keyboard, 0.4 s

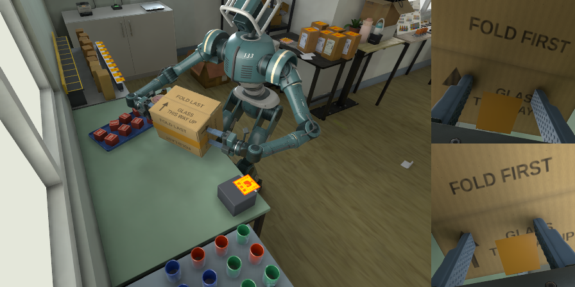R -256 725 1020, 81 4 -59, -9 -98 -19, 70. L -12 718 859, -86 -2 50, 9 98 19, 70. Base. Camera 880, 1 66 75, 100 -1 0

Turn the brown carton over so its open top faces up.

R> d4 f6 s6 i10 e1 l6 x1 L> d8 f7 s2 i10 q4 l7 x1
